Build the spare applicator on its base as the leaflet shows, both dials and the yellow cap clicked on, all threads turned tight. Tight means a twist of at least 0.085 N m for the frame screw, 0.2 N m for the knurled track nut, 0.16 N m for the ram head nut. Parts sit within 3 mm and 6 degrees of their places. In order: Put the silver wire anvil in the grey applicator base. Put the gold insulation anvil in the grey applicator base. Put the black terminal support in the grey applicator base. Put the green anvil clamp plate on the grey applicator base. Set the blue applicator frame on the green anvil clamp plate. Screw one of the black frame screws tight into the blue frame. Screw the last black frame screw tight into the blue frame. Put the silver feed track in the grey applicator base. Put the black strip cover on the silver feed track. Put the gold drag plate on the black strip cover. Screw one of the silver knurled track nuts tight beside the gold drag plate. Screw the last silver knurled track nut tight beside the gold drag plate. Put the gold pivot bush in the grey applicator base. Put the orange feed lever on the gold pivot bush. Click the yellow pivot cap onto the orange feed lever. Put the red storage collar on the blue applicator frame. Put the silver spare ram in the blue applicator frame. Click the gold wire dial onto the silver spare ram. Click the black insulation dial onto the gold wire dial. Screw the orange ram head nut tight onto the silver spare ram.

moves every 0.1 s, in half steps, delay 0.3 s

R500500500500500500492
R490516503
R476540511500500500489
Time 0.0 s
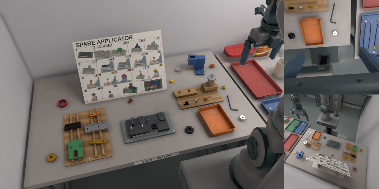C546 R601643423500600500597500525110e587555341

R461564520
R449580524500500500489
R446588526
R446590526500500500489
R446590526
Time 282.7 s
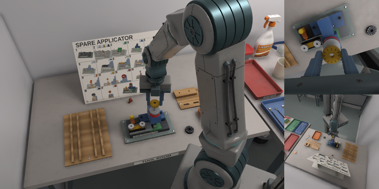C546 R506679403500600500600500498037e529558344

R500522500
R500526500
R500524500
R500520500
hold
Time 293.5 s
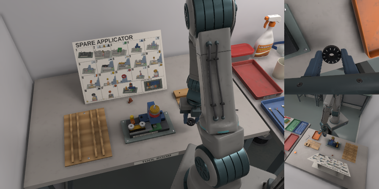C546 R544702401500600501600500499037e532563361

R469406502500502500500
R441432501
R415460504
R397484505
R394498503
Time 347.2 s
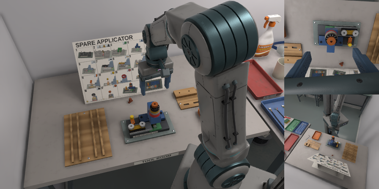C546 R506659402500600501407500463083e527557328

hold
hold
hold
hold
hold
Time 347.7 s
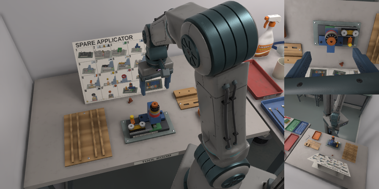C546 R506659402500600501407500463083e526557328

done
